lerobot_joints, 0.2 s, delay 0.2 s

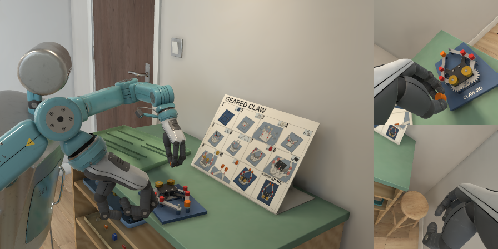R joints 139 83 -80 113 94 -90 23, 490 -392 208, 0 0 -100, 99 15 0, 8, tips 18 30 107, 18 63 108, 6 43 74. L joints 122 54 -88 116 95 -62 12, 537 149 95, -1 1 -100, -62 79 1, 8, tips 15 -34 124, 24 -58 125, 6 -57 126. Torso joints 109. Base. Camera 600 -966 574, -2 95 -30, 100 4 5
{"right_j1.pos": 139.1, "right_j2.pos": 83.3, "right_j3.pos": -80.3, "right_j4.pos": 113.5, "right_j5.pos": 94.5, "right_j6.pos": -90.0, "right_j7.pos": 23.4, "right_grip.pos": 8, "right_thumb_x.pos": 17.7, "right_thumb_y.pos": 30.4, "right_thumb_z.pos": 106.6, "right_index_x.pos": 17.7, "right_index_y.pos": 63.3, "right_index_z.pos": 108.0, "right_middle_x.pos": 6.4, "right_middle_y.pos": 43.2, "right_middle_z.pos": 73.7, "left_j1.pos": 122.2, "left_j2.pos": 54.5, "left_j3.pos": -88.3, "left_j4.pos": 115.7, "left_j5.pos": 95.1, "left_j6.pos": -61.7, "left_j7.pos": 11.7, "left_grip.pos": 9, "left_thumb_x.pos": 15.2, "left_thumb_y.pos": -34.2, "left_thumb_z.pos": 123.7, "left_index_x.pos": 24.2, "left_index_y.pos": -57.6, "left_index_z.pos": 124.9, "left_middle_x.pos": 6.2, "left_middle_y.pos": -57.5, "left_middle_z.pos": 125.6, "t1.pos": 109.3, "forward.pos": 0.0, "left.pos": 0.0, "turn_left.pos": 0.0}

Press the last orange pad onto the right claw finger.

{"right_j1.pos": 139.1, "right_j2.pos": 83.3, "right_j3.pos": -80.4, "right_j4.pos": 113.5, "right_j5.pos": 94.5, "right_j6.pos": -89.9, "right_j7.pos": 23.3, "right_grip.pos": 8, "right_thumb_x.pos": 17.7, "right_thumb_y.pos": 29.7, "right_thumb_z.pos": 106.7, "right_index_x.pos": 17.7, "right_index_y.pos": 63.2, "right_index_z.pos": 107.9, "right_middle_x.pos": 6.4, "right_middle_y.pos": 43.3, "right_middle_z.pos": 73.9, "left_j1.pos": 119.8, "left_j2.pos": 36.3, "left_j3.pos": -86.8, "left_j4.pos": 104.1, "left_j5.pos": 97.4, "left_j6.pos": -60.5, "left_j7.pos": 5.5, "left_grip.pos": 0, "left_thumb_x.pos": 16.2, "left_thumb_y.pos": -46.2, "left_thumb_z.pos": 120.7, "left_index_x.pos": 22.9, "left_index_y.pos": -52.4, "left_index_z.pos": 123.0, "left_middle_x.pos": 5.8, "left_middle_y.pos": -50.6, "left_middle_z.pos": 122.5, "t1.pos": 109.3, "forward.pos": 0.0, "left.pos": 0.0, "turn_left.pos": 0.0}
